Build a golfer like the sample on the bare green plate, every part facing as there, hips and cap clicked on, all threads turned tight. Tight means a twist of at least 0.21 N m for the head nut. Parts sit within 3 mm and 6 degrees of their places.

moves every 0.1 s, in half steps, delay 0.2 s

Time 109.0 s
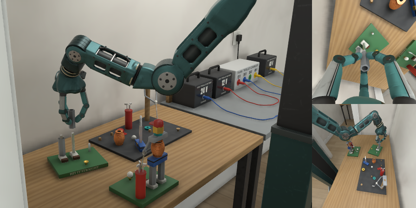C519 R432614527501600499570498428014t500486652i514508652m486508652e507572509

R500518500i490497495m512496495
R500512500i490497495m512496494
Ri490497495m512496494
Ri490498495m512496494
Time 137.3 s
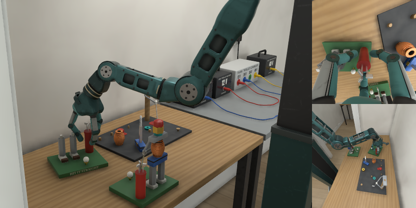C519 R444633535498600501600502501036t500473652i523513653m477513652e525582515

R500430500
R502432501t500502500i497498499m502499500
R517440504t500504500i495497499m504498500
R535450510500504497500t500504500i495497500
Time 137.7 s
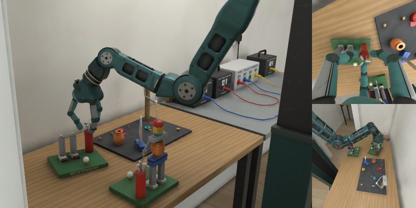C519 R444621535498600501600502501036t500473652i523513653m477513652e523581515

R562462516500508497500t500504500m504498500
R583472524498510499500t500504499i495497498m505497498
R597482526498512499500t500516493i480488488m520488489
R600490528500512497500t500503499i496498498m503498499
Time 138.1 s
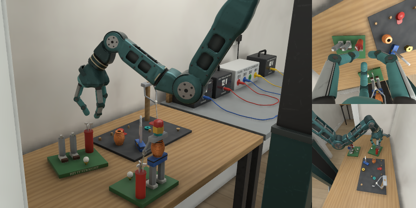C519 R451610537498600501600502498026t500478652i518510653m481511652e525582516

R598498527500512497500t500510496i488493494m512493494
R590504524500510497500t500492504i511506506m491505505
R576510521500510497500m491505505
R559514517500508497500
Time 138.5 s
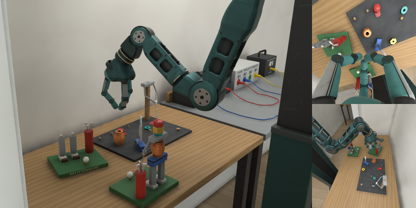C519 R472608543498600500599502490004t500487649i507504647m492505648e538586515

R541518511
R525518506501502498500
R512516504
R502512501
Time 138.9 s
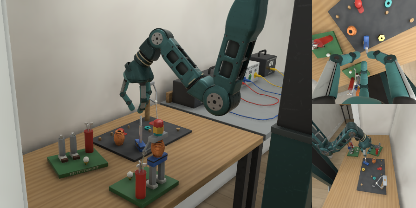C519 R485610546499600500599501484022t500480652i517510652m483510652e548588511

hold
hold
R500500500
hold
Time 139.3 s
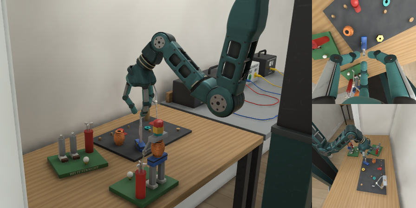C519 R486613547500600500599500484023t500480652i517510652m483510653e549589510

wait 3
R500512500500502500500
R502524501
R502540501
R500552500
R500562500
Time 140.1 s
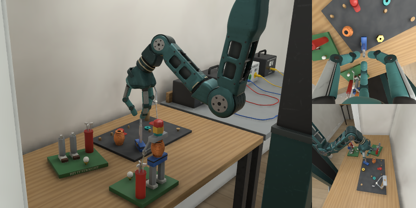C519 R486615547500600500599500483023t500480652i517510652m483510653e551589509

R500566500
R500562500
R500556500
R500544500
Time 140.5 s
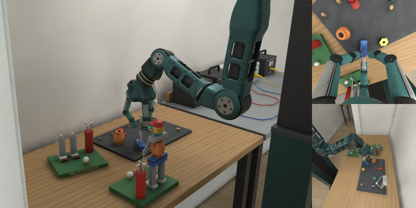C519 R486628547500600500599500483023t500480652i517510652m483510653e554589507

R500532500t500503500i498499500m503498500
R500520500t500505500i496497500m505497500
R500512500
R500506500t500505500i495497500m505497500
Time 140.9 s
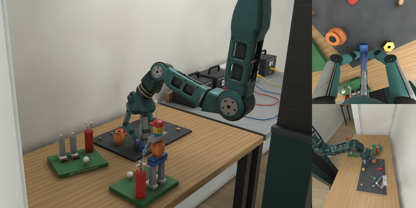C519 R486637547500600500599500483022t500481652i517510653m483510653e556589505

Rt500505500i495497500m505497500
Rt500505500i495497500m505497500
Rt500500499i499500500m505497500
Rt500499499m505497499
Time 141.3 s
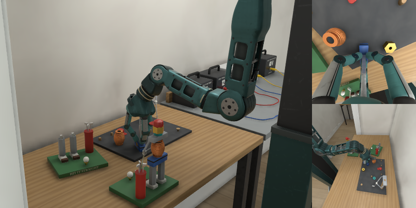C519 R486639547500600500599500483010t500486653i512507653m489507653e556589505

Rt500505498i495497497m504497497
Rt500509497i490494495m507496496
R500502500t500512496i487492493m509495494
R501492498
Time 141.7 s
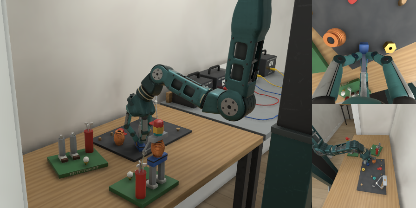C519 R486639547500600500599500483007t500486653i511506653m493504653e556590505

R501484498t500510495
R500476500t500508495i490493494m507496495
R499474502t500507496i492494495m505497496
R500482500i491494495
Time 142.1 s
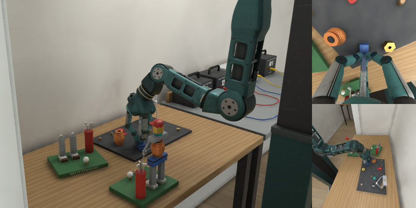C519 R486637547500600500599500483004t500488653i510506653m493504652e556590505

Rt500509496i490493494m507496496
Rt500510496i489492494m508495496
R500500500t500510495i488492493m509495495
Ri488491493
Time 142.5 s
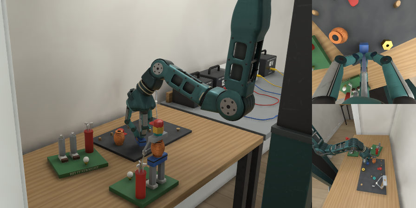C519 R486634547500600500599500483005t500488653i510506653m493504651e556589505

Ri488491493m508495495
Ri489491493
Ri489491492
R500498500i489491492
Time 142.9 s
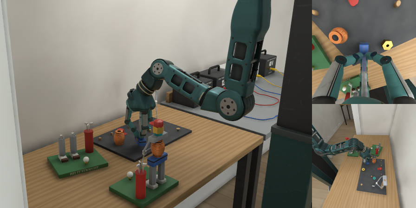C519 R486634547500600500599500483004t500488653i510506653m493504652e556589505

R500486500i489491492
R496468499500498500500i489491493
R486448495499488502500i489491493
R474432489499476502500i489491493
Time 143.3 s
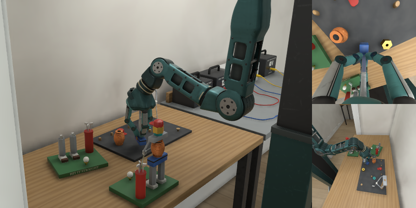C519 R486632547500600500599500483004t500488653i510506652m493504652e556589506

R449426482498456503500t501510495i489491493
R430430475499438504500t501510495i489490493
R417442469499428504500t501510495i489490493
R412456465498422506500t501510495i489490493
